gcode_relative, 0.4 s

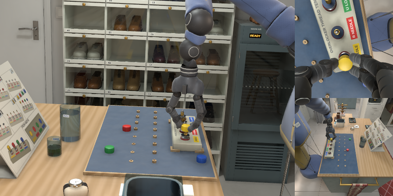R 520 -44 97, -1 0 -100, -96 27 0, 21, tips 0 -22 176, 15 21 177, -15 22 178. Camera 563 1376 610, 6 -96 -29, -100 -8 4

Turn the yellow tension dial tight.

G91 G1 X-1.1 Y-1.4 Z-0.2 A-0.1 B-0.2 C-41.8 S6.6
